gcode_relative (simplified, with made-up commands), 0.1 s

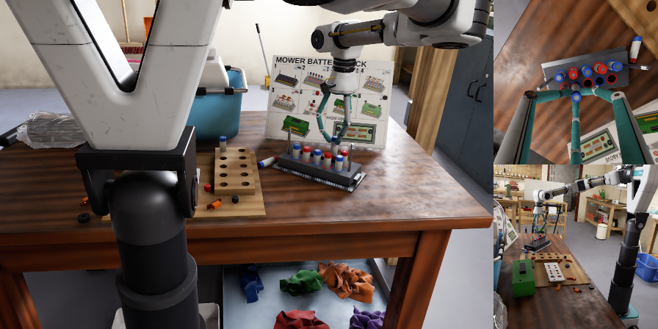R 608 -383 114, -1 0 -100, 96 28 -1, 15, tips 0 -13 198, 12 7 199, -12 7 200. Base. Camera -447 -154 596, 88 2 -47, 3 -100 0

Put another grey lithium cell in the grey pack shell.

G91 G1 X0.0 Y0.0 Z0.0 A0.0 B0.0 C0.0 S12.8
